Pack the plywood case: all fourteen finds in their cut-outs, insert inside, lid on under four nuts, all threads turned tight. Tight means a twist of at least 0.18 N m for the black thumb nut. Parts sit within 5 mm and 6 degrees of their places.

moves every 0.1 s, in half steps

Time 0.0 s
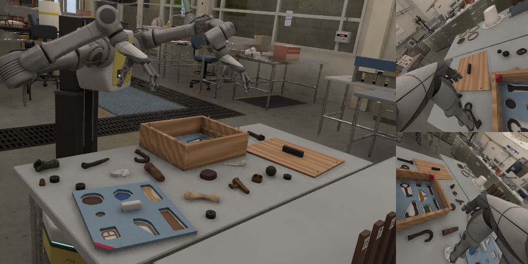C518 R455556557500600500598500478103t509490633i525612635m507613635r489613631e356552550 L546567644500600500402500522104t509510633i525388635m506387635r489387631e510506736

R497498503 L497498503
R497494503 L497494503
R497484503e501486498 L499484502e501490496
R499470502e501470498 L499472502e501476496
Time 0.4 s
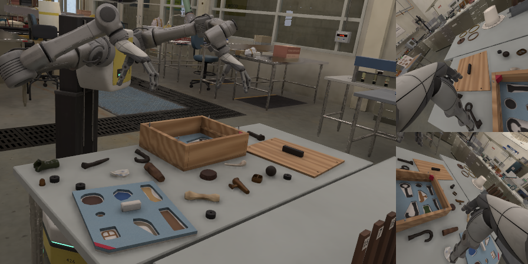C518 R455554557500600500598500478103t509490633i525612635m507613635r489613631e356551550 L546564643500600500402500522104t509510633i525388635m506387635r489387631e510505736

R497458503e500458500 L497460503e501462496
R497450503e501452498 L497450503e500456497
R499440504e504444498 L499438504e498450496
R499442504e504446498 L499442504e498454496
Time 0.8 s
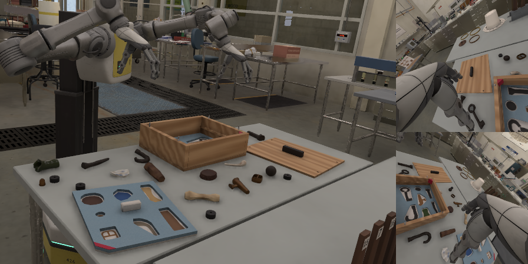C518 R455544557500600500598500478103t509490633i525612635m507613635r489613631e356542550 L546554644500600500402500522104t509510633i525388635m506387635r489387631e510496736

R497450503e504452498 L497450503e498458496
R499458502e501460498 L499460502e500464494
R499462502e500462500 L499462502e501466496
R499460502e500458500 L499460502e501464496
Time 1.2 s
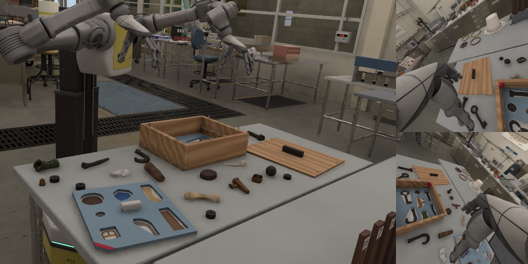C518 R455535557500600500598500478103t509490633i525612635m507613635r489613631e357533550 L546545643500600500402500522104t509510633i525388635m506387635r489387631e510487736

R497456503e500456500 L497458503e501462496
R497454503e501454498 L497454503e501460496
R497452503e501454498 L497454503e501458496
R497452503e501454498 L497454503e500456494
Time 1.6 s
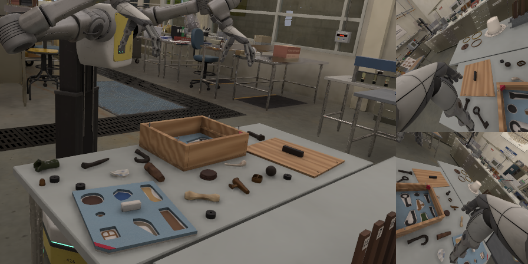C518 R455525557500600500598500478103t509490633i525612635m507613635r489613631e357523550 L546536644500600500402500522104t509510633i525388635m506387635r489387631e510478736

R499454504e501454498 L497454503e498458496
R499460504e500458500 L499458504e500464497
R497466503e499464502 L499466504e501468496
R497474503e497470503 L497476503e502474494
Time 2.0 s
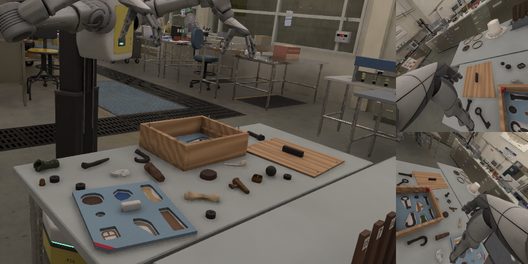C518 R455518557500600500598500478103t509490633i525612635m507613635r489613631e356515550 L546528644500600500402500522104t509510633i525388635m506387635r489387631e510469736

R497486503 L499486502
hold
hold
L497496503
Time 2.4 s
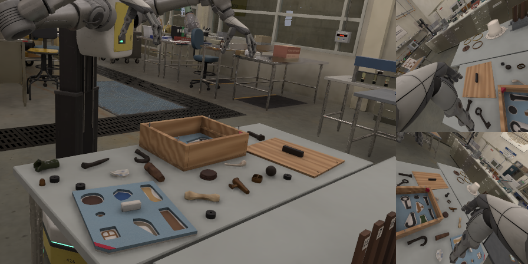C518 R455517557500600500598500478103t509490633i525612635m507613635r489613631e356513550 L546527643500600500402500522104t509510633i525388635m506387635r489387631e511467736

hold
hold
Rt500497499i500505498m500502499
Rt499488495i500515492m500510495r500505497
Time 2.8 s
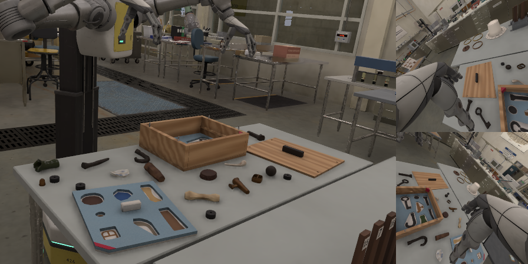C518 R455517557500600500598500478103t509489633i525613635m507613635r489613631e356513550 L546527644500600500402500522104t509510633i525388635m506387635r489387631e511467736

Rt498478488i500522486m500515490r500515491
Rt498476485i500523482m500521484r500524484
Rt498482488i500514487m500520483r500523482
Ri500509490r500513488
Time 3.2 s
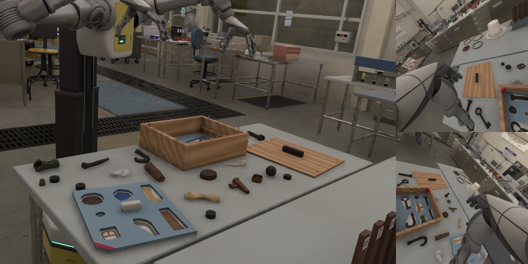C518 R455517557500600500598500478103t507478626i525639616m507638617r489639614e356513550 L546527644500600500402500522104t509510633i525388635m506387635r489387631e511467736

Rt498483489m500507493r500507492
Rm500503497
hold
Rt500499498
R499500504500498500500t501508508i500496504m500497504r500496504 L496498507
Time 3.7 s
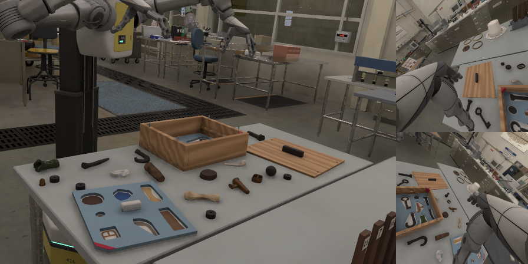C518 R455517557500600500598500478103t506461615i525642612m507643612r488643608e356513550 L546527644500600500402500522104t509510633i525388635m506387635r489387631e511467736

R499506504500494500500t501512510i500493507m500493507r500493507 L495500515
R499516507500484500500i500490509m500490509r500490509 L492506528
R499530510498474499500t501509504i500489509m500489509r500489509 L488510542
R500546513498464499500t501509503i500489509m500489509r500489509 L483514559
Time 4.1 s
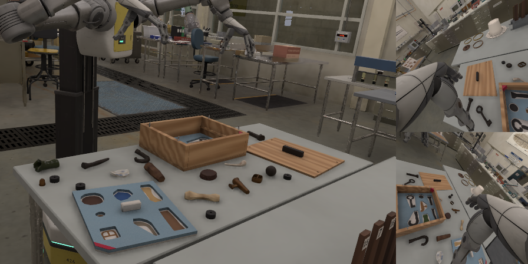C518 R456521558500600500599500489103t507473625i525632621m507633622r489633618e355516551 L544529648500600500402500522104t509510633i525388635m506387635r489387631e511467741

R500560516500454500500t501508503i500489508m500489508r500489508 L478520576
R499572517501444498500t499501502i500499500m500500499r500496503 L476524587
R500582518501436498500t498510505i500494501m500498499r500498502 L476528596
R502586520501432498500t499491496i500498502m500497502r500499501 L474528599
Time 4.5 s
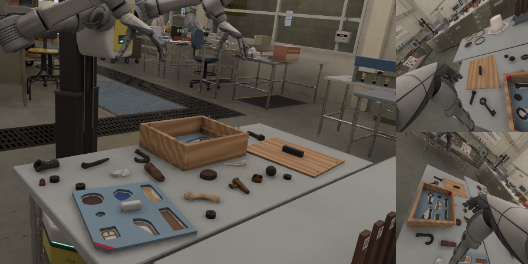C518 R456534561501600500598499522103t508480629i525625627m507626626r489624625e354525553 L541533663501600500402501522104t509510633i525388635m506387635r489387631e512467758

R502588520500430500500t499495497i500499502m500497503r500497502 L473530600
R500588518498430499500t499494496i500500501m500498503r500498501 L472530600
R500586518501432498500t500502500i500498501m500498502 L474530601
R503586518501432498500t501504501 L473530603
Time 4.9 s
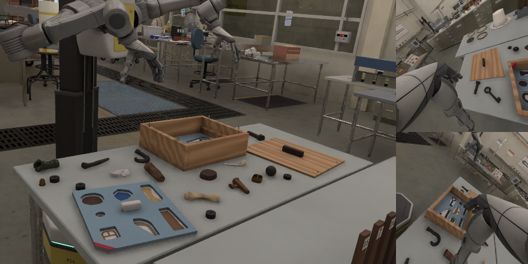C518 R457556565501600501570498571103t507477627i525622629m507622630r489622626e358531553 L535540686501600500402501522104t509510633i525388635m506387635r489387631e509468777

R503588518501432498500t500502501i500499500m500499500 L471528602
R500588518498430499500t499517505i500491503m500495501 L473530600
R500586518498430499500t500500499i500500501m500500501 L474528599
R503586518500432500500t500502500i500503499m500501500 L475528600e457506584
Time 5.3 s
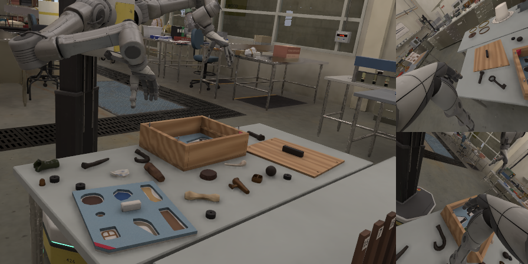C518 R457573568501600502532498595103t508486630i525616631m507619631r489622626e369537552 L530546704500600500402500522104t509510633i525388635m506387635r489387631e503471796

R503586518500432500500t499494498i500505499 L475528600e450506586
R503582518500434500500e566530503 L478530600e444508584
R503576518501438498500e562508495 L481530599
R501566517500446500500i500499500e555492491 L485530598
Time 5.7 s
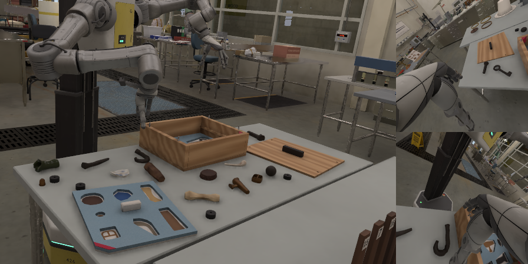C518 R458591572499600503484497599103t508482628i525622630m507621630r489622626e382542552 L525552724500600500402500522104t509510633i525388635m506387635r489387631e491472815

R498556512498458499500e546496495 L488530600500500500500
R499550510498470499500e534506500 L491528603
R499552507500480500500e527506502 L490528604
R499554504500488500500e523510504 L487528605
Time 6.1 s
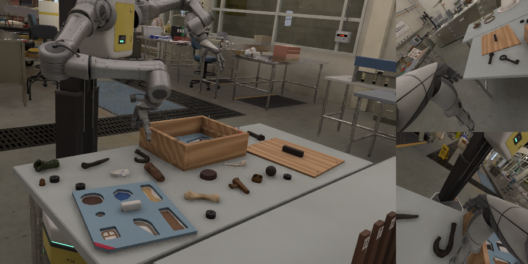C518 R458604574499600503456497590103t508481628i525621630m507621630r489622626e389542552 L523559745500600500402500522104t509510633i525388635m506387635r489387631e473474831

R499554502e513520509 L486530606
R497548500 L479530608
R497532500 L473528609
R499516502 L466528605
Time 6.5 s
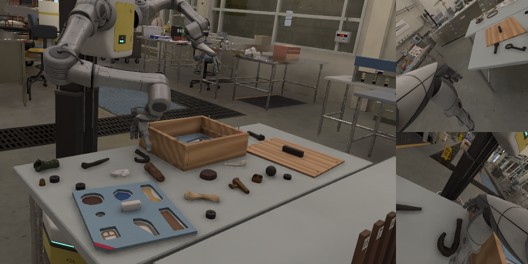C518 R458615574498600503453497588103t508481628i525621630m507621630r489622626e391546553 L519566771500600500402500522104t509510633i525388635m506387635r489387631e453473841

L461530601
L461528593
L460526584
L462522570
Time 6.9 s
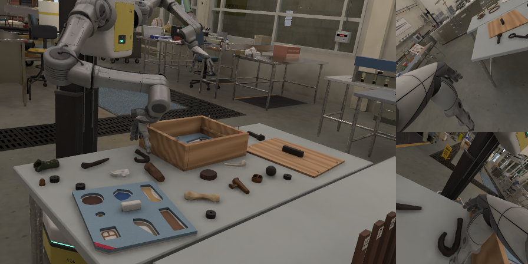C518 R458616574499600503453497588103t508481628i525621630m507621630r489622626e391546554 L512572788500600500402500522104t509510633i525388635m506387635r489387631e435471845

L467518554
L472512536
L479508522
L487504510
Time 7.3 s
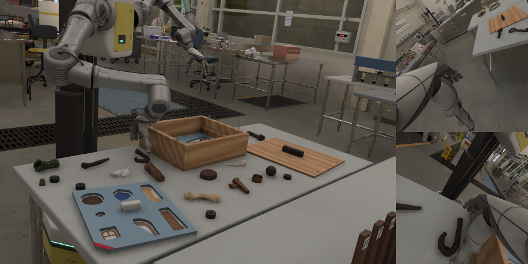C518 R458616574499600503453497588103t508481628i525621630m507621630r489622626e391546554 L506575799500600500402500522104t509510633i525388635m506387635r489387631e428469845

hold
hold
L497498500
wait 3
R497498500 L497498500
hold
hold
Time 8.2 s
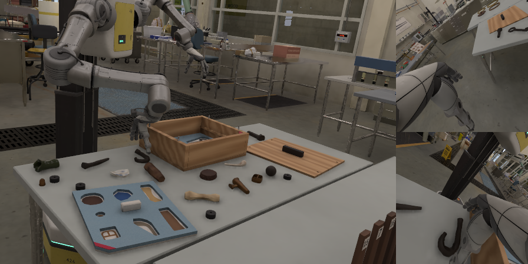C518 R458616574499600503453497588103t508481628i525621630m507621630r489622626e391546554 L504576799500600500402500522104t509510633i525388635m506387635r489387631e428469845

R498508499 L497498500
R501520496
R500534497
R498542499
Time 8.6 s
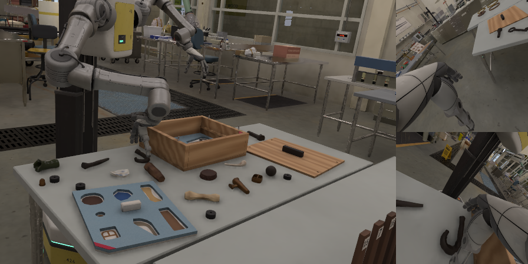C518 R458620573498600503453497588103t508481628i525621630m507621630r489622626e392548555 L504575799500600500402500522104t509510633i525388635m506387635r489387631e427469845

R498538499
R500528500
R499514502
hold
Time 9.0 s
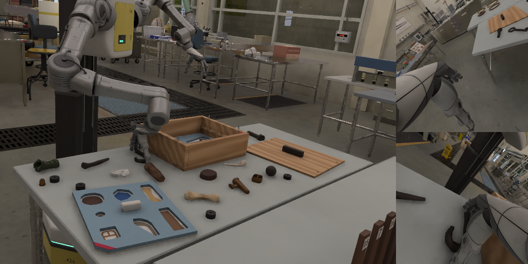C518 R459627573498600503453497588103t508481628i525621630m507621630r489622626e393551557 L504576799500600500402500522104t509510633i525388635m506387635r489387631e427469845

hold
Rt500502501i500498501m500499501r500499501
Rt501505503i500495503m500495503r500496503
Rr500495503
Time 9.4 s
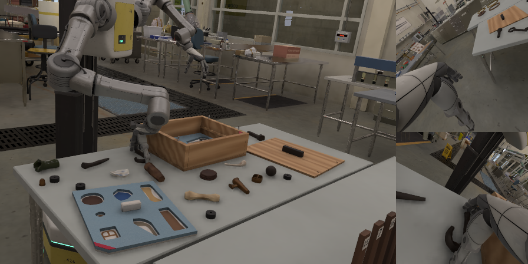C518 R459626573499600503453497588103t508483630i525618632m507618632r489620628e393551556 L504575799500600500402500522104t509510633i525388635m506387635r489387631e427469845

Rt501505503i500495503m500495503r500495503
Rt501505503i500495503m500495503r500494503
Rt500502501i500495502m500495502r500495502
Rt500495496i500494501m500493501r500495501
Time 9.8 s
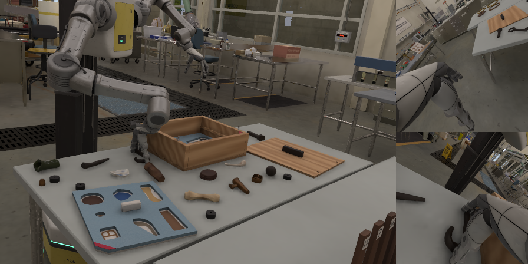C518 R458626573499600503453497588103t508484631i525610636m507615635r489613631e393551556 L504576799500600500402500522104t509510633i525388635m506387635r489387631e428469845

Rt500498498i500496500m500493501r500495500
Rt500503501r500495500
Rt501505503m500496501r500495500
Rt501506503i500501499r500495500
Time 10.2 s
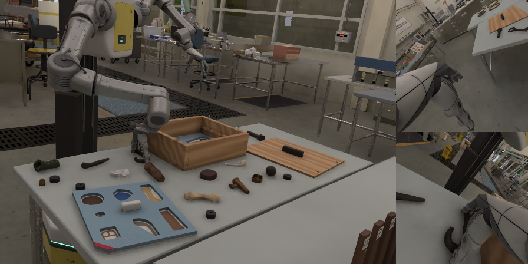C518 R458626574498600503453496588103t508485631i524606637m507612635r489606631e393551556 L504576799500600500402500522104t509510633i525388635m506387635r489387631e428469845

Rt501506503i500501499m500494501r500495500
Rt501507503r500495500
Rt501507502i500506498m500494500r500495500
R498504499t500504501m500499500r500495500
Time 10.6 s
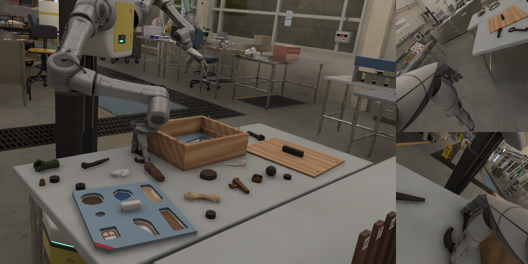C518 R458626574499600503453497588103t508487632i524607637m507610635r489601631e393551556 L504576799500600500402500522104t509510633i525388635m506387635r489387631e428469845

Rt500507502i500504499m500499500r500505500
Rt500511503i500499500m500497501
Rt500514504i500496501m500496501
Rt500513503m500495501
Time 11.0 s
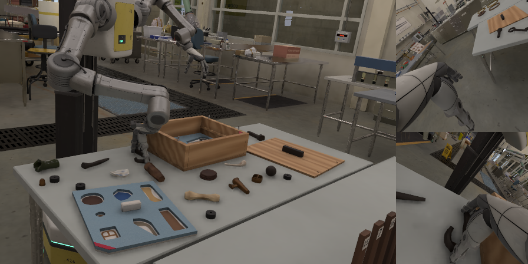C518 R459626573499600503453497588103t509489633i524607636m507611635r489606631e393551556 L504576799500600500402500522104t509510633i525388635m506387635r489387631e428469845

R488504498t500512503i500496501m500494501
R478504495t499512503m500493501r500499500
R472502492t499511503
R472502492t499508502i501499500m500494501
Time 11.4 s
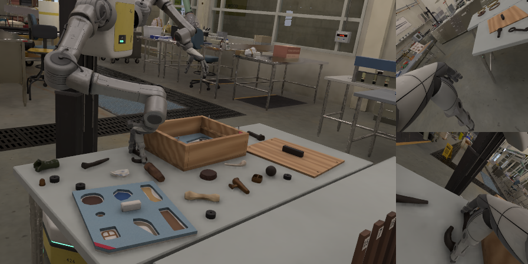C518 R456626572499600502453497588101t509491633i524604637m507612635r489605631e390550556 L504576800500600500402500522104t509510633i525388635m506387635r489387631e427469845

R480502496t500502501i500501500m500498500r500501500
Rt500499500m500501500
Rt500499500i500502500
R494502498t500499500i501503499m500501500r500502500
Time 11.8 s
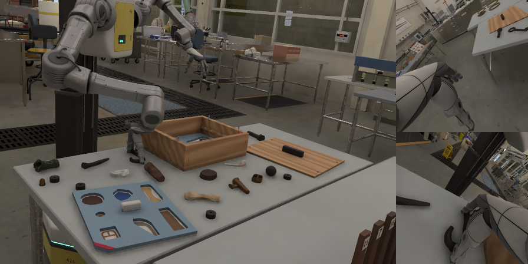C518 R454626572499600503453497588103t509489633i523604637m507613635r489606631e389549555 L504576799500600500402500522104t509510633i525388635m506387635r489387631e427469845

Rt500499499i501504499m500501500
Rt499495498i501507498m500503499r500504500
Rt499492495i501513494m500507496r500509499
R496502499t499488493i502519491m500507496r500513496
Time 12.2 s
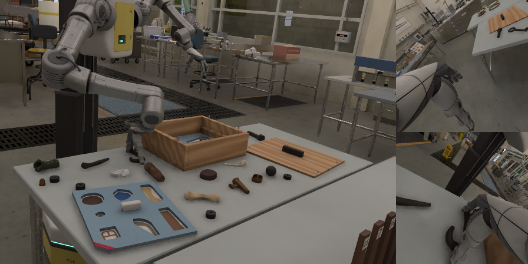C518 R454626572499600503453497588103t508486631i524609636m507616634r489611631e389549555 L504576799500600500402500522104t509510633i525388635m506387635r489387631e427469845

Rt499489492i502515491m500505497r500511495
Rt500497498i501506497
Rt500502501i500499501
hold
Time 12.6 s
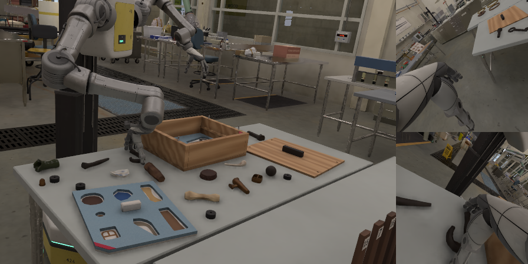C518 R454626572499600503453497588103t508480627i525622629m507621631r489622626e389549555 L504575799500600500402500522104t509510633i525388635m506387635r489387631e428469845

Rt500502501
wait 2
R497492500
R497482500
R498464499
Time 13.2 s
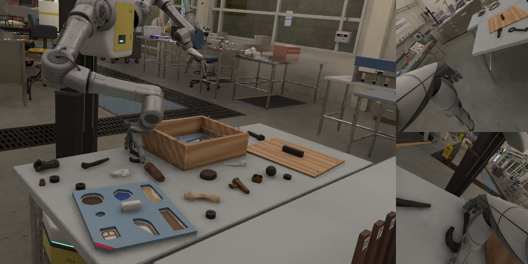C518 R454625572499600503453497588103t508482628i525621630m507621631r489622626e388549555 L504575799500600500402500522104t509510633i525388635m506387635r489387631e427469845

R500446500
R499426502
R499412502
R497404500
